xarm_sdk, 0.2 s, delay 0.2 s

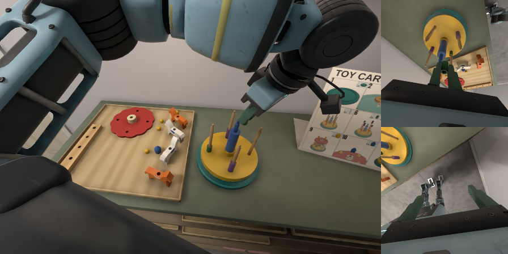R 300 -246 364, 0 0 -100, 0 -100 0, 110. L 488 13 237, 16 28 -95, -88 47 -1, 16. Base. Head 23 46. Camera 176 31 490, 64 27 -72, 39 -92 0
right.set_servo_cartesian([299.8, -246.2, 364.0, 180.0, 0.0, 0.0])
right.set_gripper_position(850)
left.set_servo_cartesian([488.0, 13.2, 236.8, -179.5, 18.6, -118.0])
left.set_gripper_position(126)
base.move(0.0, 0.0, 0.0)
head.move(22.9, 45.9)

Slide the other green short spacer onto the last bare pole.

left.set_servo_cartesian([523.9, -37.0, 228.8, -180.3, 22.0, -133.3])
left.set_gripper_position(61)
